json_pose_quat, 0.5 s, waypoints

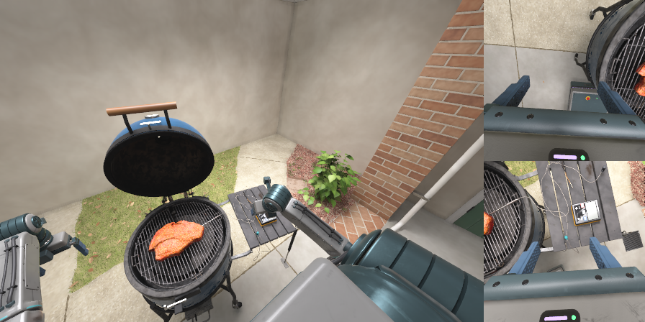R 444 -379 251, 43 -15 -89, -34 -94 0, 80. L 714 335 193, 0 0 -100, 0 -100 0, 110. Camera 127 -50 836, 67 -46 -58, -56 -83 0
{"right": {"position": [0.444, -0.379, 0.251], "rotation": [0.040, 0.958, -0.169, 0.229], "gripper": 0.080}, "left": {"position": [0.714, 0.335, 0.193], "rotation": [0.001, -1.000, 0.000, 0.001], "gripper": 0.110}}

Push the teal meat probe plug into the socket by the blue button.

{"right": {"position": [0.444, -0.379, 0.126]}, "left": {"position": [0.713, 0.336, 0.069]}}
